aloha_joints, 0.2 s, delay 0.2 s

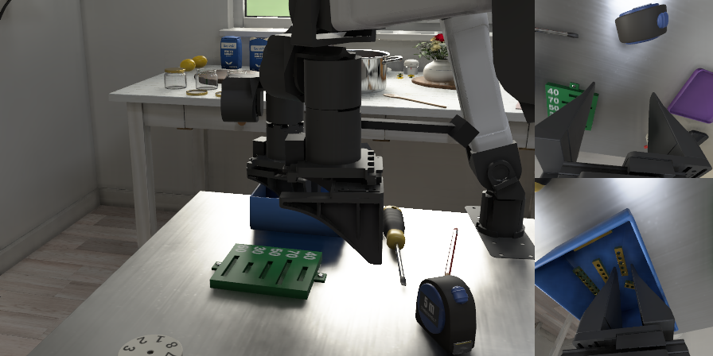R joints -1 17 109 55 90 20, 350 -289 19, -1 1 -100, 36 93 0, 19. L joints 51 33 67 83 89 48, 270 -13 105, -4 1 -100, 5 100 1, 75. Camera 320 600 375, 10 -94 -32, -99 -11 0
[0.883, 0.568, 1.165, 1.443, 1.549, 0.831, 1.00, -0.019, 0.300, 1.894, 0.953, 1.564, 0.353, 0.26]

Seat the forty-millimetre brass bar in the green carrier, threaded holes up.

[0.883, 0.568, 1.165, 1.443, 1.549, 0.831, 1.00, -0.018, 0.305, 1.901, 0.945, 1.568, 0.353, 0.00]
